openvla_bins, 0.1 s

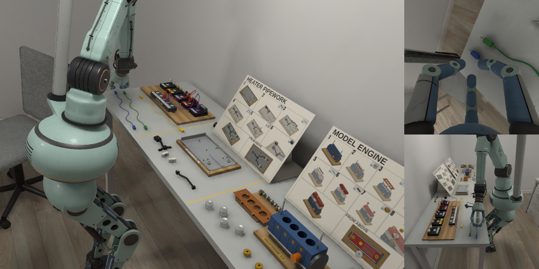R -432 -254 1903, -33 29 90, 22 95 -23, 26, tips 0 -21 147, 18 11 147, -18 10 146. Base. Camera 807, 9 -87 -48

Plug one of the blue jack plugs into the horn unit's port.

124 131 139 127 128 129 46 128 128 128 128 128 128 128 128 128 128 128 128
